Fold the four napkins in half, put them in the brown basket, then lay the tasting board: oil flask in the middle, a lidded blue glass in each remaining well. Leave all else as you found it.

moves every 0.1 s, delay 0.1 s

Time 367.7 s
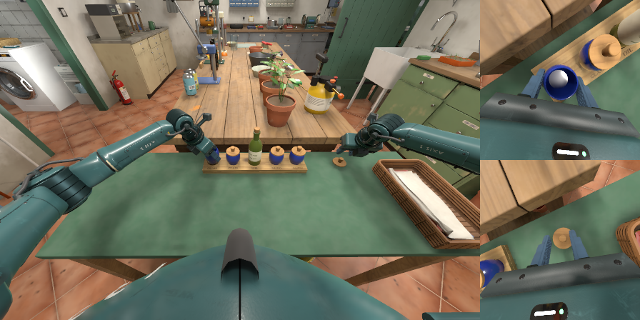C545 R604609370510587549598500479036e622546274 L470614369530591529570500428058e405569297 E500545

L500503500
L500504499
L500504499
L500504500
L500504500
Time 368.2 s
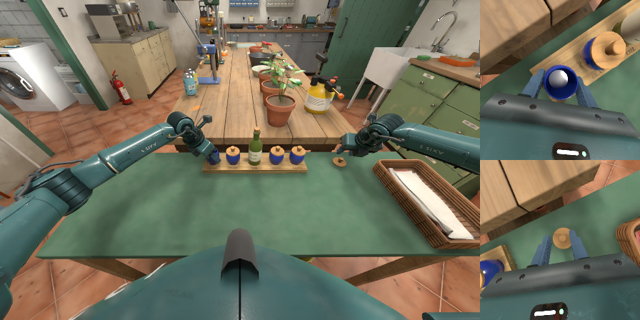C545 R604609370510587549598500479036e622546274 L470616369530591529570500428058e405570297 E500545

L500503500
L500503500
L500503500
hold
L500500500
hold
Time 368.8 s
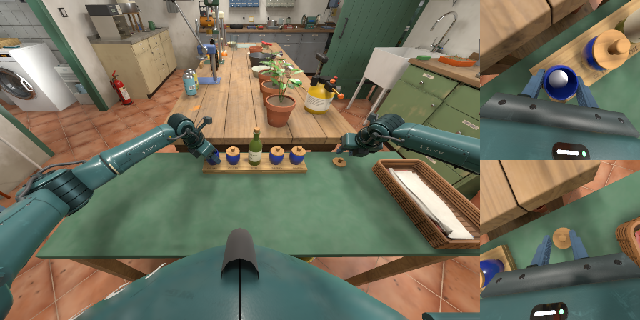C545 R604609370510587549598500479036e622546274 L470617369530591529570500428058e405570297 E500545

hold
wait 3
L500500500500500500520
hold
hold
hold
